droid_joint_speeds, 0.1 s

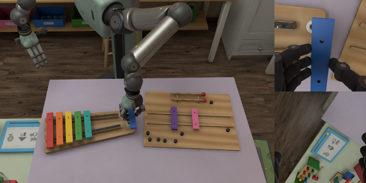R joints 131 3 -110 92 -71 41 88, 484 40 204, 0 0 -100, 0 100 0, 126, tips 0 -75 145, 23 74 147, 0 74 147, -23 74 147. L joints 29 127 -43 120 -63 23 72, 284 570 104, 3 -1 -100, -85 53 -4, 25, tips 0 22 145, 23 -21 147, 0 -21 146, -23 -21 147. Torso joints 591. Base. Camera 734 1154 1210, -39 -48 -79, -78 63 1

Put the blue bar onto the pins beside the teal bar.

[-0.01, 0.00, 0.00, 0.00, 0.00, -0.01, 0.00, 0.00, 0.000, 0.000, 0.000, 0.000, 0.000, 0.000, 0.000, 0.000, 0.000, 0.000, 0.000, 0.000, -0.73, -0.39, 1.05, -0.06, -0.21, -0.08, 0.62, 0.92, 0.000, 0.000, 0.000, 0.000, 0.000, 0.000, 0.000, 0.000, 0.000, 0.000, 0.000, 0.000, 0.003, 0.000, 0.000, 0.00]
